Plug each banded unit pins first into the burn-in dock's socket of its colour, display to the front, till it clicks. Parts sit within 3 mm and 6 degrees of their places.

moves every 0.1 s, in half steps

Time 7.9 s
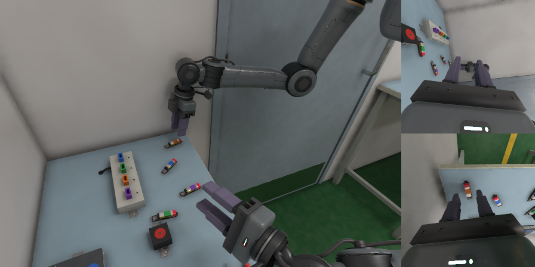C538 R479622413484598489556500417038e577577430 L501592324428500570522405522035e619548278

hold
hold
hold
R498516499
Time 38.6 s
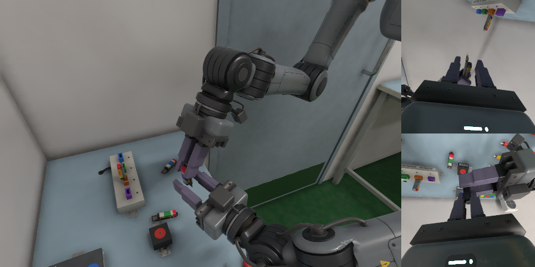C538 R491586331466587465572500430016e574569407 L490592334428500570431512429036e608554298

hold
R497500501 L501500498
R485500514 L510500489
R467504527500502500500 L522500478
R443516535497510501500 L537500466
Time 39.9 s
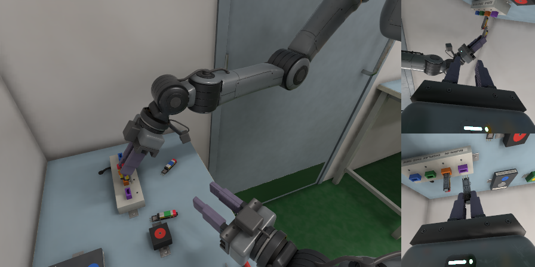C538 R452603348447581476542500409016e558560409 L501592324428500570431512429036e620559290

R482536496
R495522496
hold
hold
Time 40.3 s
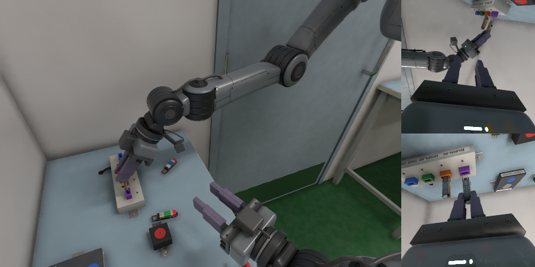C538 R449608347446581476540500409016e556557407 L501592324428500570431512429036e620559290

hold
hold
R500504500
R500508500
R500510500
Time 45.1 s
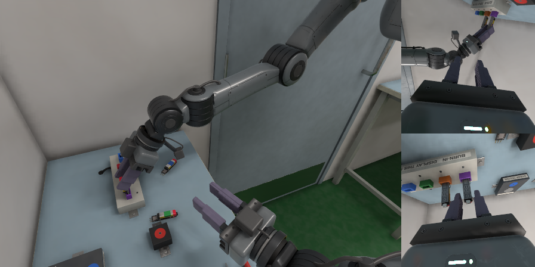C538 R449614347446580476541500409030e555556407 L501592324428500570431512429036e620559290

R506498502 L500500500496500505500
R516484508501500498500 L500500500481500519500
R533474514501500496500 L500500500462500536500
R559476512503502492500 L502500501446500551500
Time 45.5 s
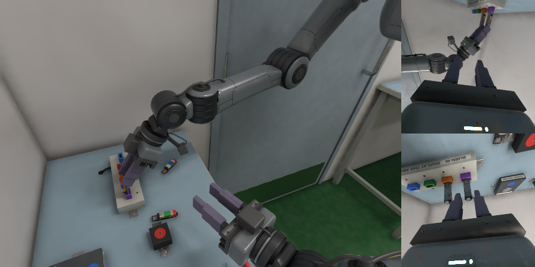C538 R453610349447581476541500409030e559561409 L501592324428500570430492429036e621558288

R578488501504506489500 L502500501437500561500
R586510479507512481500 L501500498434498564500
R585530462509514474500 L500500500434498564500
R578538457512514472500 L500500500434500564500
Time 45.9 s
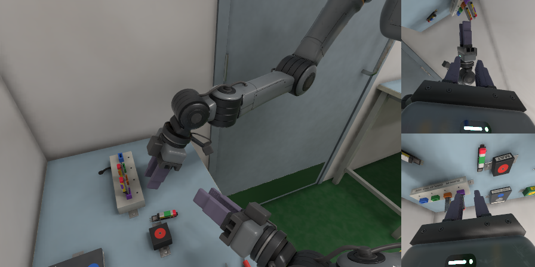C538 R470612345457589484534499406030e565565409 L501592324428500570450430448036e622556285

R569540460510512476500 L500500500434500564500
R547538474506510483500 L500500500434500564500
R529530484504506489500 L500500500437500561500
R510516495 L497500501446500553500
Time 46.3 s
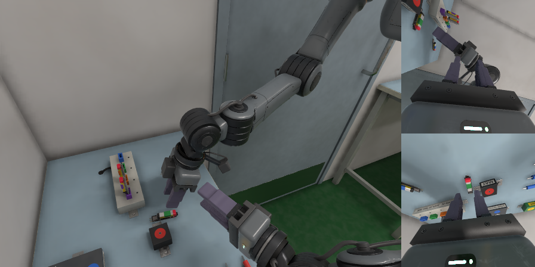C538 R481620339469595491527500404030e566562402 L501592324429500570493401492036e622553281

L500500500458498541500
R500500500 L500500500478498522500
L502502501494500506500
hold
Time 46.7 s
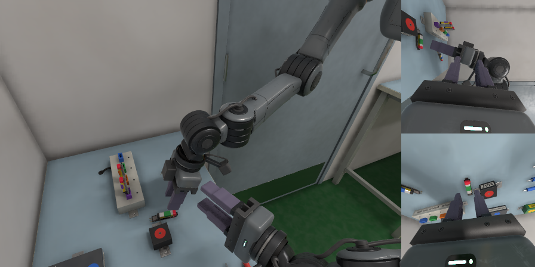C538 R482621339469595492527500404030e566561402 L501592324428500570512402512036e622552280

L500500500500500500500
hold
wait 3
R500502500
R500504500
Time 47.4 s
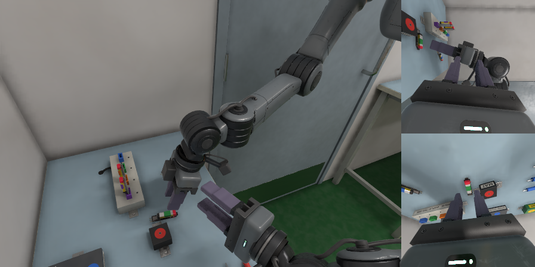C538 R482621339469595492527500404030e566561402 L501592324428500570512402512036e622552280

hold
hold
hold
R500516500
R500532500499500502500
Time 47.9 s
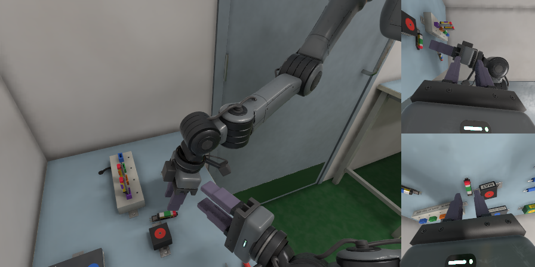C538 R482622339469595492527500404030e566561402 L501592324428500570512402512036e622553280

R502542501
R502544501
R500540500
R500530500
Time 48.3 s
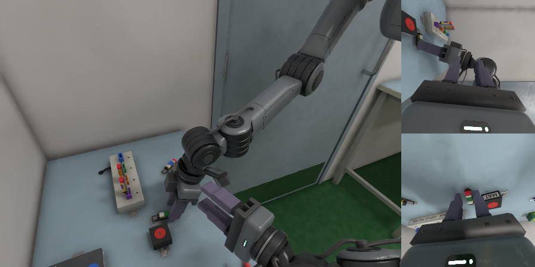C538 R482631339468594491527500404030e566561400 L501592324428500570512402512036e622553280

R500516500
R501506498
hold
hold
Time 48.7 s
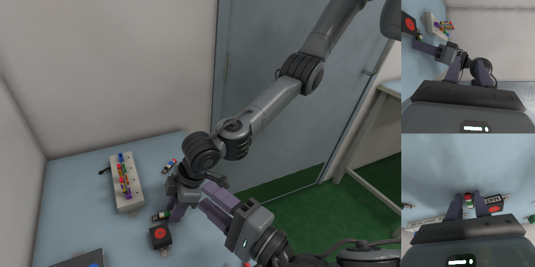C538 R482634339468594491527500404030e566560400 L501592324428500570512402512036e622553280

hold
R502500501500500500480
hold
hold
hold
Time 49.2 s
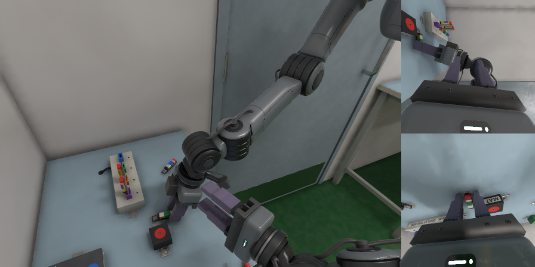C538 R482634339468594491527500404020e566560400 L501592324428500570512402512036e622553280

hold
R499502502
hold
R499502502500500500495
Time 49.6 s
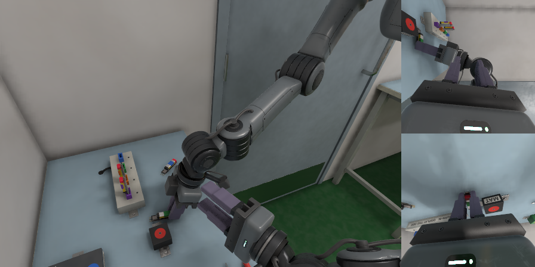C538 R482633339468594491527500404013e566560400 L501592324428500570512402512036e622553280

R500490500500498500500
R502472501499496502500
R506446500499492504500
R511422499497486503500
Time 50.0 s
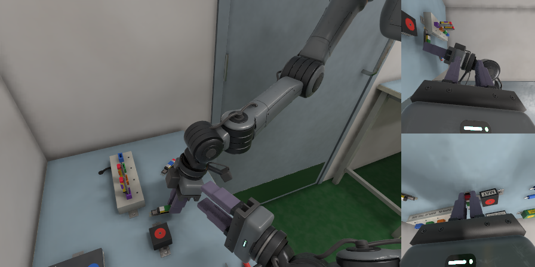C538 R483625339467594489531500405013e568563403 L501592324428500570512402512036e622553280

R520410498496478505500
R528410497495470509500
R534418499495468509500 L500500500
R537430498495466509500
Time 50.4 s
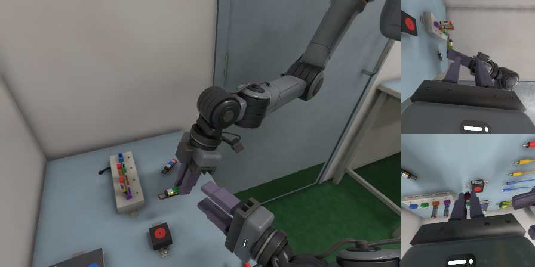C538 R490606338465591478551499414013e573570410 L501592324428500570512402512036e622552280

R535438497495466509500
R534446499493468508500
R530458498493474508500
R524470498496480505500
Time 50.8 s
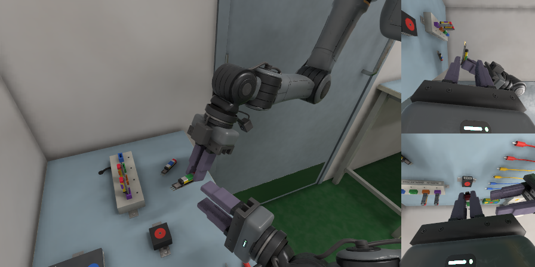C538 R497595338466588466569499428013e581574413 L501592324428500570512402512036e622552280

R513482498499488504500
R504492499
hold
hold
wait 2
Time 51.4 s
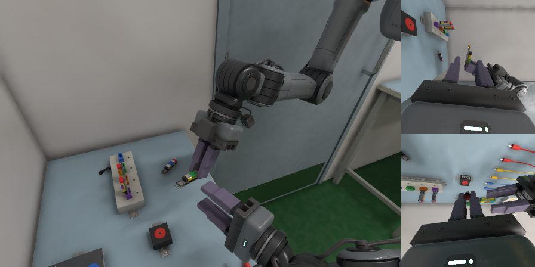C538 R498593338466587465572500430013e582574412 L501592324428500570512402512036e622552280

L488498511
L475498523
L460496535501500498500
L454496541
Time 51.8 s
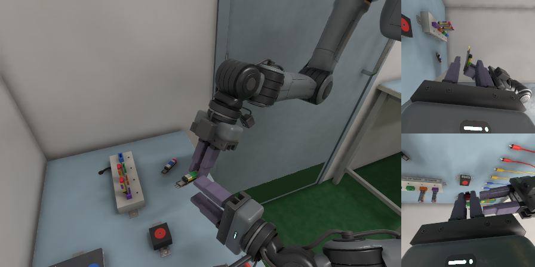C538 R498594338466587465572500430013e582574413 L496592328428500570512401512036e617552284

L460498537
L474502527
L487500513
hold
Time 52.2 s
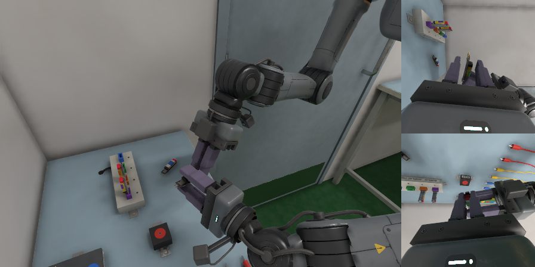C538 R498594338466587465572500430013e582574412 L490592335428500570512401512036e610551291

hold
L501500498500500500474
hold
hold
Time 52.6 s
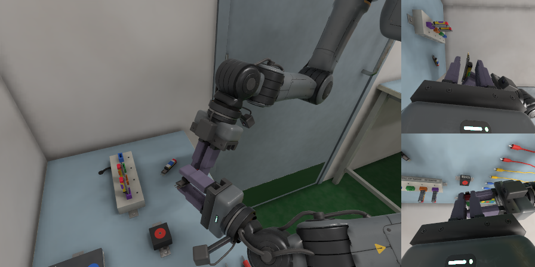C538 R498594338466587465572500430013e582574412 L490592334428500570511401512032e610551291

L500500500
hold
hold
R500500500497500501515
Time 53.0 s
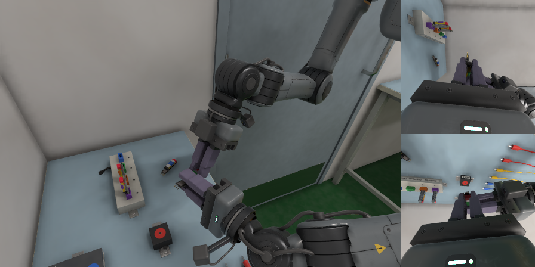C538 R498593338466587465572500430013e582574412 L490592334428500570512401512015e610551291

L500500500501500498494
L500500500501500498504
R500500500500500500500
L500500500503500497500
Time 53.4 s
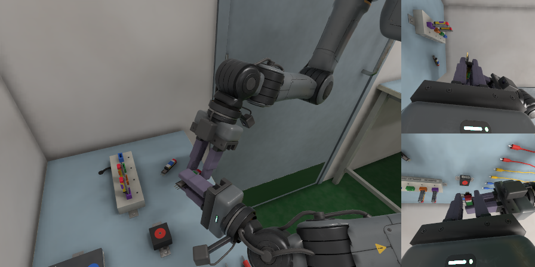C538 R498594338466587464572499430028e582574412 L490592334428501570511401512014e610551290

R500492500 L500500500519500483500
R500484500 L500500500537500466500
R497478497 L500500500551500450500
R492476493 L500500500561500441500
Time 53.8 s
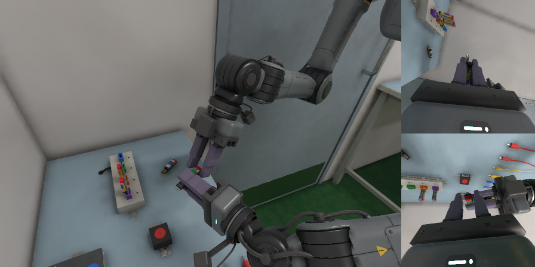C538 R498591338466587465572499430028e581574412 L490592334428500570487402487014e611552292

R489478490 L500500500564500437500
R486484487 L500500500566500436500
R484490484 L500500500566500436500
R485492482 L500500500566500436500
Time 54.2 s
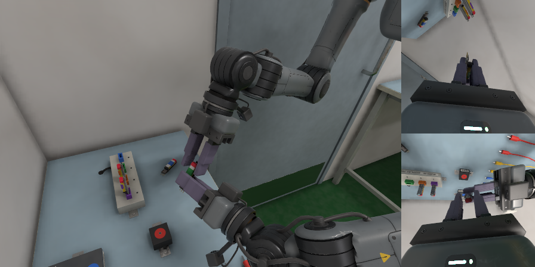C538 R495587335466587465572499430028e578571409 L490592334428500570446436445014e610554295

R486492485 L500500500566500436500
R487490487 L500500500564500437500
R487492487 L499500502554500447500
R489496490 L500500500544500458500
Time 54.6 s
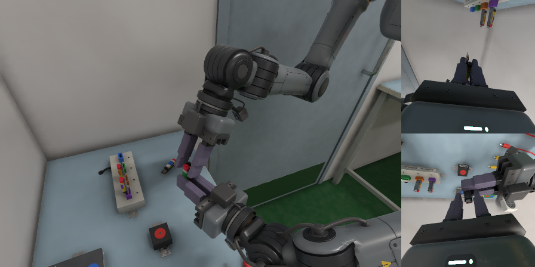C538 R492585332466587465572499430028e575569406 L490592334428501570430497428014e608554298

L500500500525500477500
R498500499
hold
R500500500500500500471 L498498499500500500500
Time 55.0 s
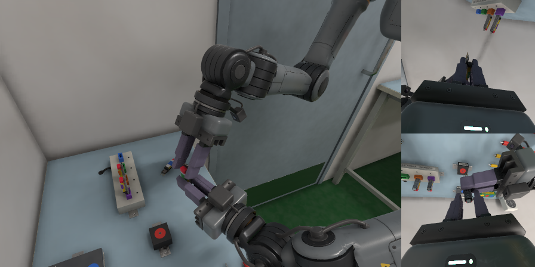C538 R491585331466587465572499430028e574568406 L490592334428500570431512429014e607554299

hold
L500500500
hold
hold
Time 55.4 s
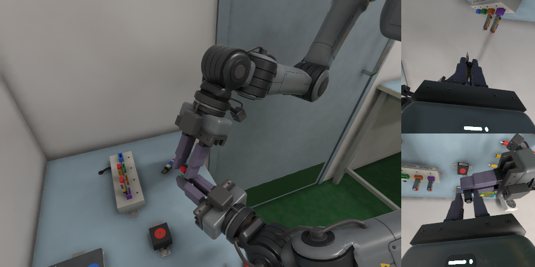C538 R491585331466587465572499430019e574568406 L490592334428500570431512429014e607554299

hold
L500500500500500500522
hold
hold
hold
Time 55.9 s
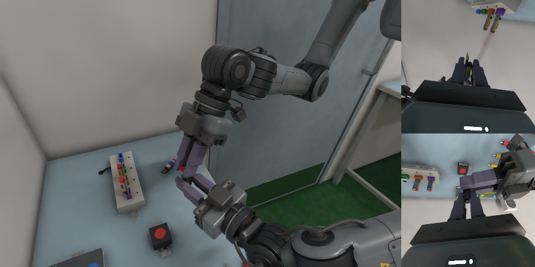C538 R491585331466587465572499430016e574568406 L490592334428501570431512429027e607554299

hold
hold
R497500501 L501500498
R487500513 L510500489
R472502526 L522498478
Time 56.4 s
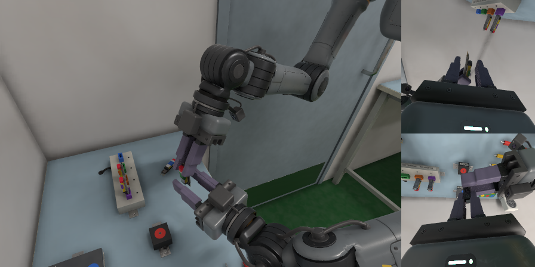C538 R490585332466587465572499430016e574568406 L491592334428500570431512429036e608554298

R453510543499506502500 L538500464
R436516556497512503500 L544500458
R427522564496516505500 L538500462
R425524563498518506500 L526500475
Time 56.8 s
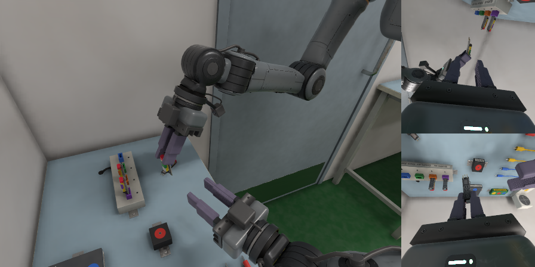C538 R477588344462586466566499425016e571568408 L499592325428501570431512429036e618559292

R423526564498520506500 L512500489
R422526566496520505500 L503500497
R424528567496520505500
R423528564497522508500
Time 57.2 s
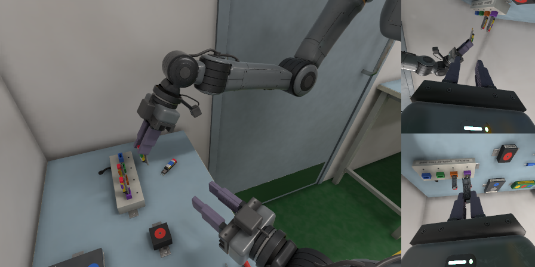C538 R460595358454584470554499416016e566566411 L501592324428501570431512429036e619559291

R423528564497520508500
R425530559498518506500
R434532539497514503500
R445536517499510502500
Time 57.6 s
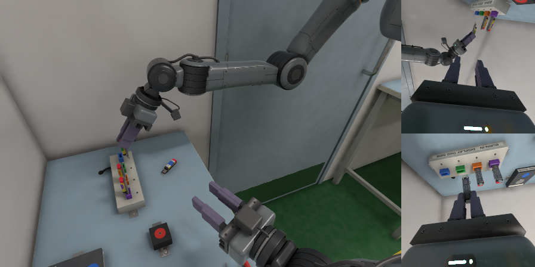C538 R444601370448581475543500410016e558562413 L501592324428500570431512429036e619559291

R465536503499504502500
R486532497
R499522497
hold
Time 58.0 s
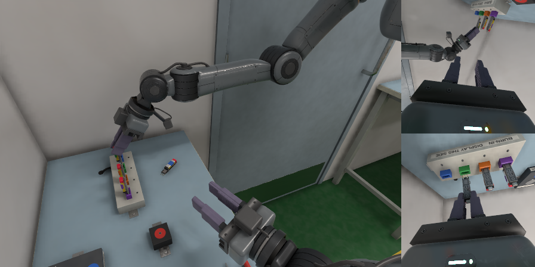C538 R439608370446581476541500409016e554559413 L501592324428500570431512429036e619559291

hold
hold
hold
hold
R499502497
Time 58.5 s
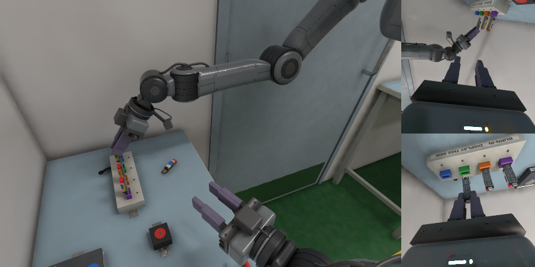C538 R439608370446581476541500409016e554559413 L501592324428500570431512429036e619559291

R499506497501502498500
R500508500
R502510501
R503510503
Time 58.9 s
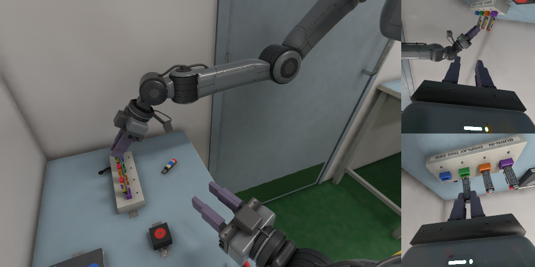C538 R439610370447581476540500408016e554558413 L501592324428500570431512429036e619559291

R502510501
R500510500
R500510500
R500512500
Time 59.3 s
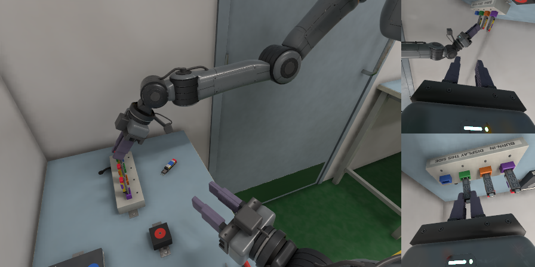C538 R439612370447581476540500408016e554558413 L501592324428500570431512429036e619559291

R500512500
R502510501
R502512501
R504516501
R504522501
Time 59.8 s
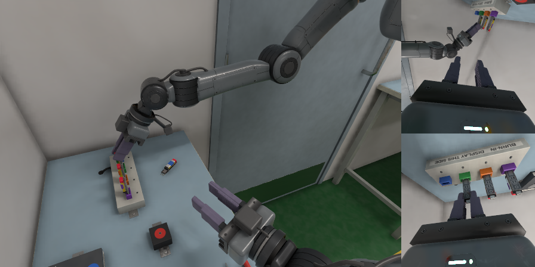C538 R439613370447581476540499409016e554558413 L500592324428500570431512429036e619559291

R506526502
R508530503
R508534503
R508538503
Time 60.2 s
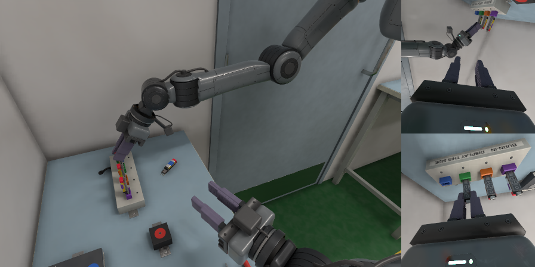C538 R439613370446581476540500409016e554559413 L500592324428500570431512429036e619559291

R509544503
R503502499501500498500
hold
hold
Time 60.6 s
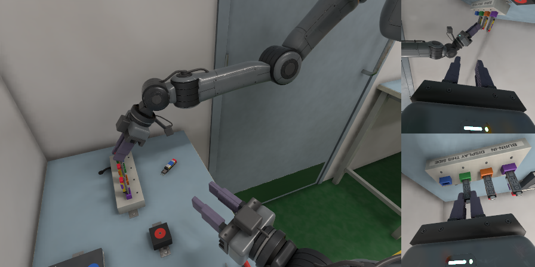C538 R439613370445580476540500409016e554559413 L501592324428501570431512429036e619559291

hold
hold
hold
R498500499501500496500
R498498499
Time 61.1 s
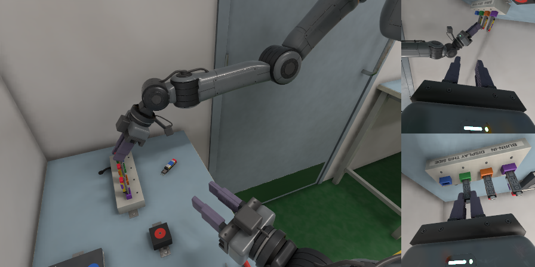C538 R439613370446581476540500409016e554559413 L501592324428500570431512429036e619559291

hold
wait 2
R498496499499500497514
hold
R499496497501500498500
